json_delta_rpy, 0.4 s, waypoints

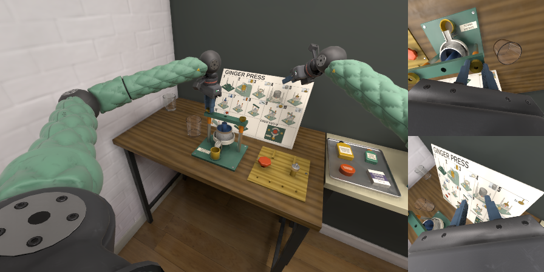R 1014 316 320, 42 68 -60, 85 -52 1, 39. L 746 562 203, 1 1 -100, 24 97 1, 27. Base. Head 41 35. Camera 132 65 610, 61 53 -58, 65 -76 0

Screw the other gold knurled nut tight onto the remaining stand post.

{"right": {"position": {"x": 0.0, "y": 0.0, "z": -0.1}}, "left": {"position": {"x": -0.2, "y": -0.3, "z": -3.7}, "rotation": {"roll": 0.0, "pitch": 0.1, "yaw": 14.8}, "grip": 0.39}, "base": {"forward": -0.1, "left": 0.0, "turn_left": 0.0}}
